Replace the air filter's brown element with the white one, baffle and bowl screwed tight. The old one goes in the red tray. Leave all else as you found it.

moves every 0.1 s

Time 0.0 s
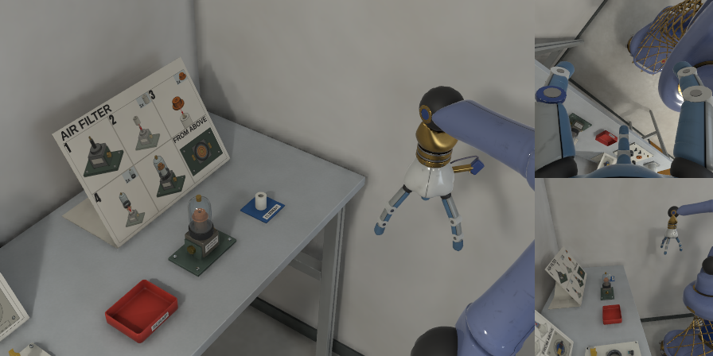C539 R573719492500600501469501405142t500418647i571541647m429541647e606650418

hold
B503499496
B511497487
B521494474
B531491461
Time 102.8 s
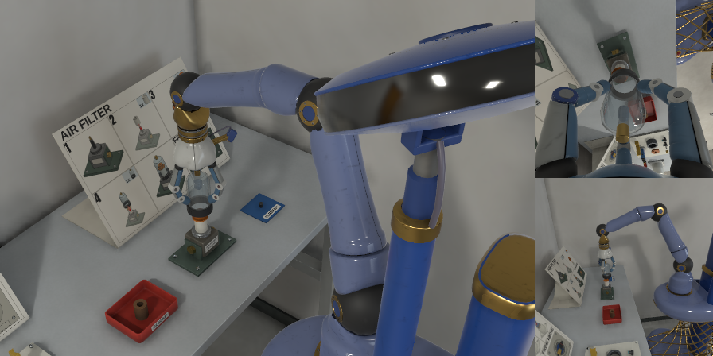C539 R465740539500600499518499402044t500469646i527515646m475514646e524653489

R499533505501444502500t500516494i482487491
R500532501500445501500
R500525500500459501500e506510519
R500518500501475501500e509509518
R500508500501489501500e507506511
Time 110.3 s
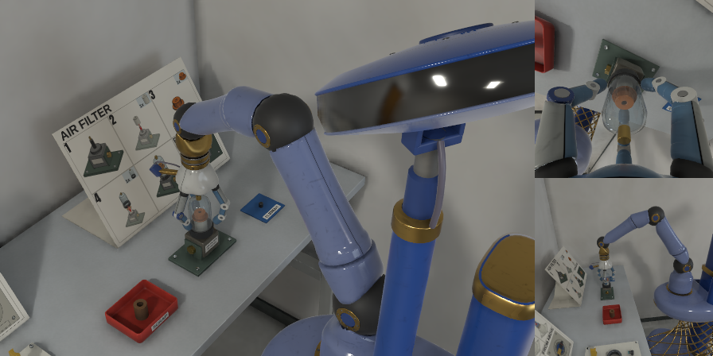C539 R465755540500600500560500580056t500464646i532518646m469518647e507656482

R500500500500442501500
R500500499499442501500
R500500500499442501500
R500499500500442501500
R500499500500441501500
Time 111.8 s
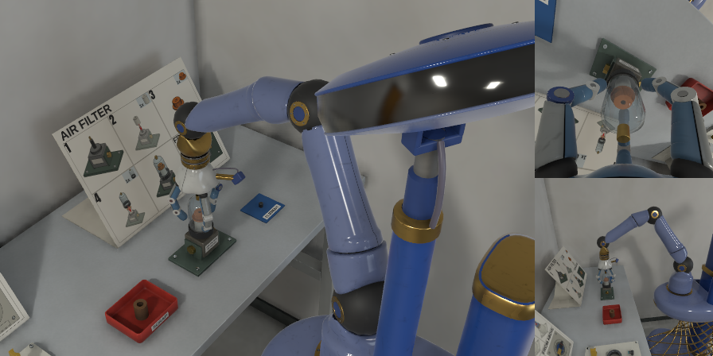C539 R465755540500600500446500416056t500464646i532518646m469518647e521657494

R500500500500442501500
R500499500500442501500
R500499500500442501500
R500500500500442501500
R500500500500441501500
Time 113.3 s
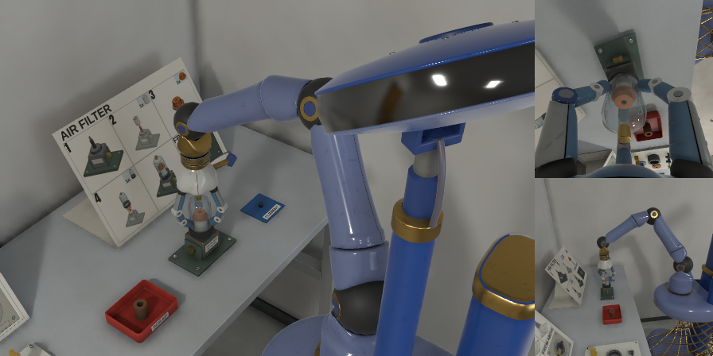C539 R465756540500600500512500401044t500469646i527514646m475514646e525659498

R500500499500558499500
R501500499500558499500
R501500499500558499500
R501500499499558499500
R500500499499558499500
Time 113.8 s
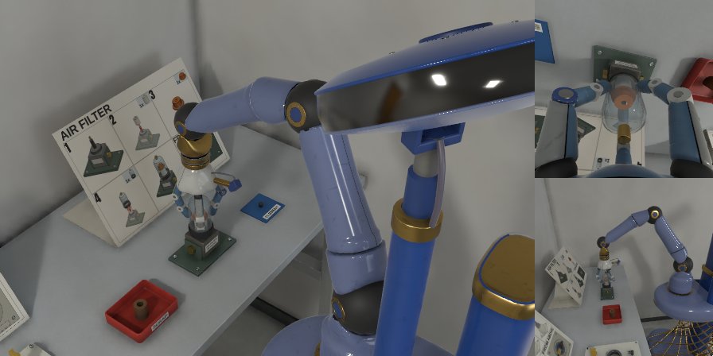C539 R465756541499600500413500451044t500469646i527515646m474514646e520656493

R500500499499559499500
R500500499500559499500
R500500499500558499500e494499494
R500500498499558499500
R500500498499558499500
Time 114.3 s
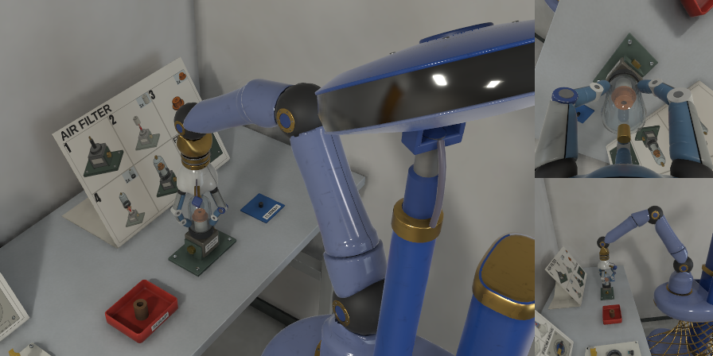C539 R465756541500600500416499554044t500470646i526515646m474514646e516656489

R500500498499558499500
R500500499499558499500
R500500499500559499500
R500500499500558499500
R500500499500558499500
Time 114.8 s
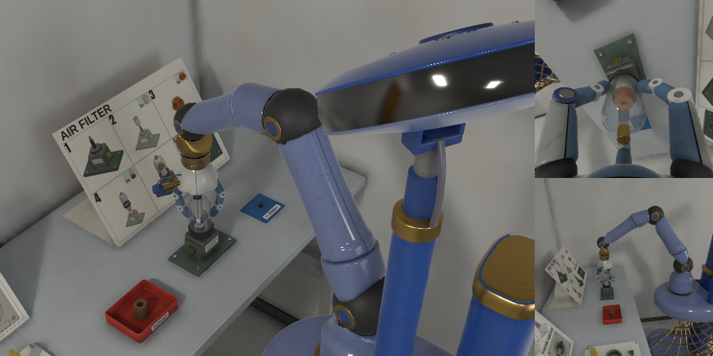C539 R465756541500600500506500600044t500470646i527515646m474515646e511655485

R500500499500558499500
R500500499500558499500
R500500499500558500500
R500500499500558500500
R500500500500558499500
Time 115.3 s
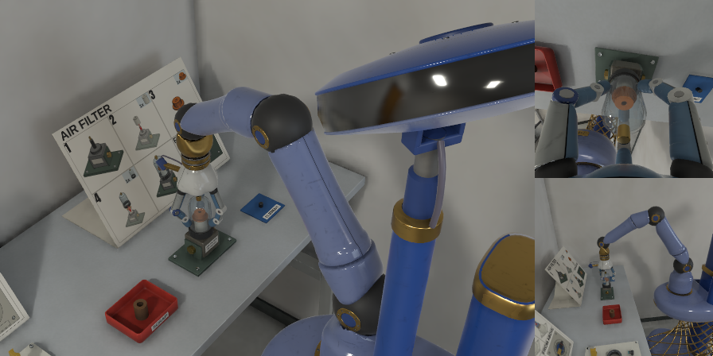C539 R465756540500600500591500542044t500470646i527515646m474515646e506656481

R500500500500559499500
R500500500500558499500
R500500500500558499500
R500500500500559499500
R500500500500555499500
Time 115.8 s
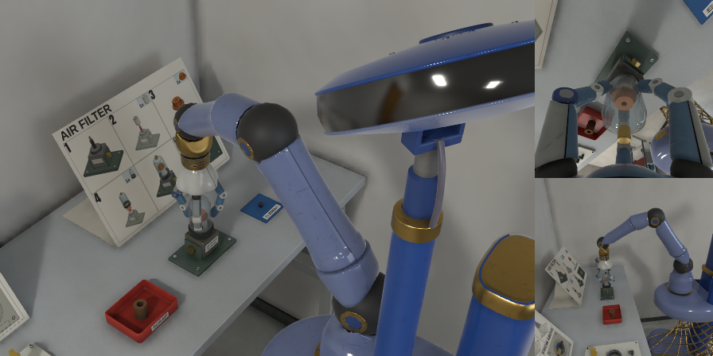C539 R465756540500600500581500441044t500470646i527515646m474515646e501657477

R501499500500534499500e497501497
R501499500500513500500
R501500500500502500500
hold
Rt500511496i485492494m515492494
R501499499t500504499i495497499m505497499
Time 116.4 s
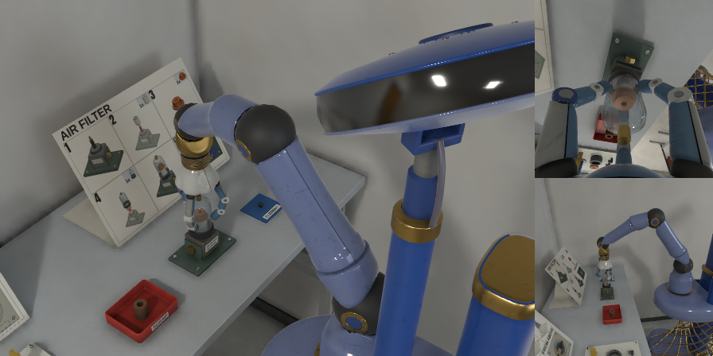C539 R465756540500600500567500425045t500469646i527515646m474514646e500657476

R501499499500498500500t500499500i501500500m500501500
R501500499500497500500t500499500i501501500m499501500
R501500500500493500500t500499500i501501500m499502500
R501500500500474500500t500499500i502501500m498502500
R500500500500454500500t500498500i502502500m498502500
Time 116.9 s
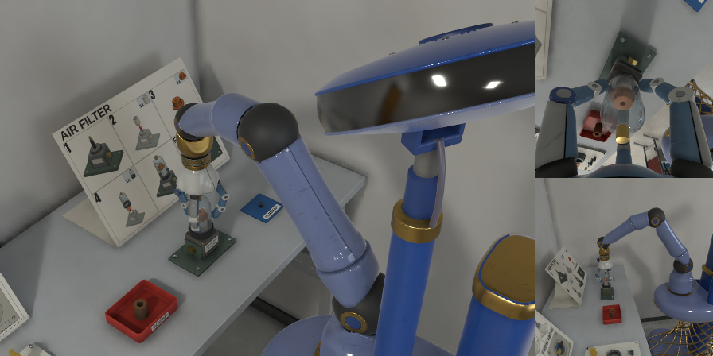C539 R465756540500600500584500446051t500466646i529516646m471516647e501657477

R500500499500443501500i502501500
R500500500500442501500
R500499500500442501500i501501500m498501500
R500499500500442501500t500499500
R500500500499441501500
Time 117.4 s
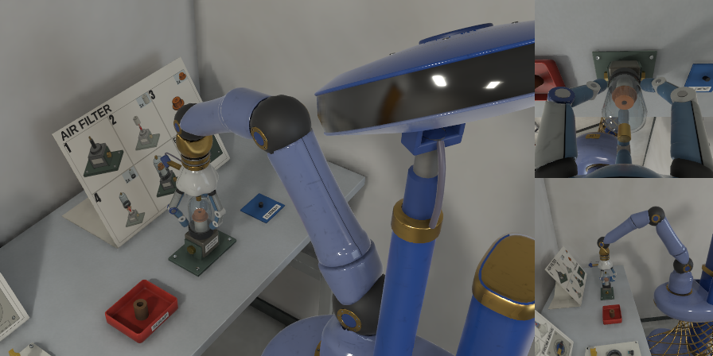C539 R465756540500600500588500548055t500464646i531518646m469518647e506656480

R500500500499442501500
R500500501500442501500
R500500500500441501500
R500500500500442501500
R500500500500442501500
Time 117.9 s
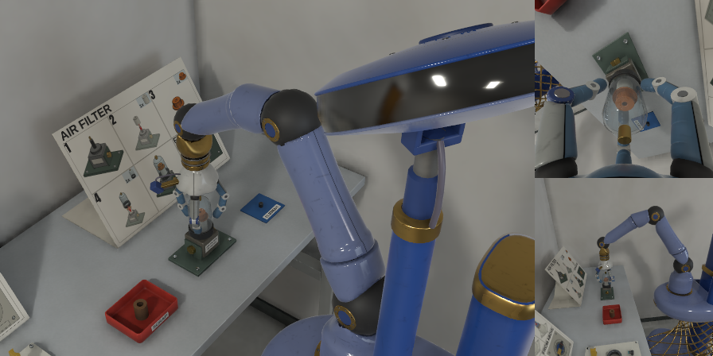C539 R465756540500600500500500600056t500464646i531518646m468518647e510655484

R500500500500442501500
R500500500499441501500
R500500500499442501500
R500499500500442501500
R500500500500442501500
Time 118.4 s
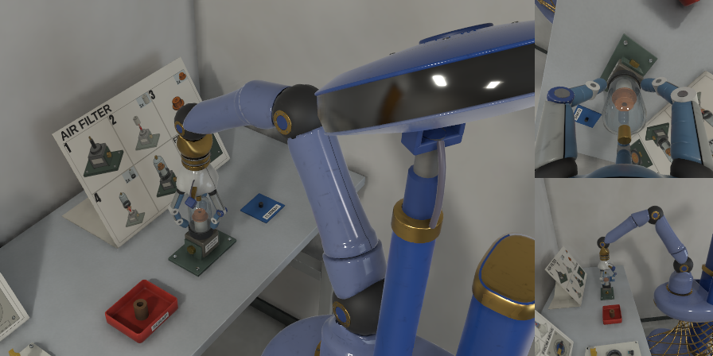C539 R465756540500600500412500547056t500464646i531518646m468518647e515656488

R500500500500442501500
R500500500500442501500
R500500500500441501500e511503511
R500500500500442501500
R500499500500442501500
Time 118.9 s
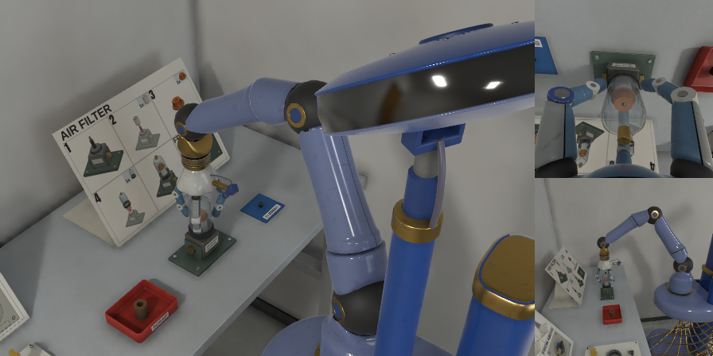C539 R465756540500600500416500446056t500464646i531518646m468518647e520657493

R500499500500442501500
R500500500500441501500
R500500500500441501500
R500500500500442501500
R500500500500442501500
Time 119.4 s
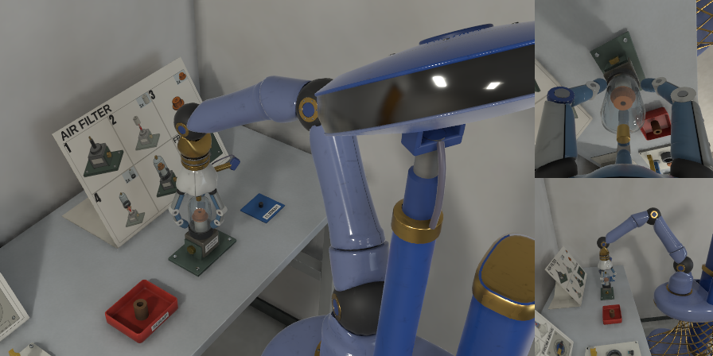C539 R465756540500600500508500400056t500464646i531518646m468518647e525659498

R500500500500442501500
R500500500500442501500
R500500501500446501500t500502500i498499500m503499500
R500500501500467501500t500508500i493496500m508496500
Rt500511500i490494500m511494500
